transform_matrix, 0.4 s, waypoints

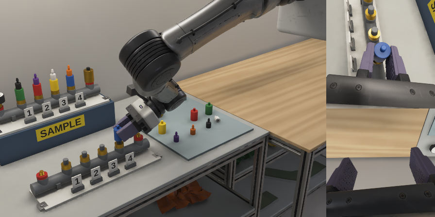R 380 -202 1057, 0 0 -100, 0 100 0, 94. L 357 476 857, 36 79 -50, 91 -41 0, 23. Base. Camera -408 1152 1428, 60 -67 -44, -75 -66 -1
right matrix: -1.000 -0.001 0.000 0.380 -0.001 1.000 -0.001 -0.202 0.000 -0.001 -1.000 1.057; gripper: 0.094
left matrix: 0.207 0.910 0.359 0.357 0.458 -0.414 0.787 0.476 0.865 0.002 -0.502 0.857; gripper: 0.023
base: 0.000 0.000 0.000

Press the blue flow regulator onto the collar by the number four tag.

left matrix: 0.208 0.911 0.356 0.357 0.462 -0.412 0.785 0.477 0.862 0.001 -0.507 0.851; gripper: 0.001
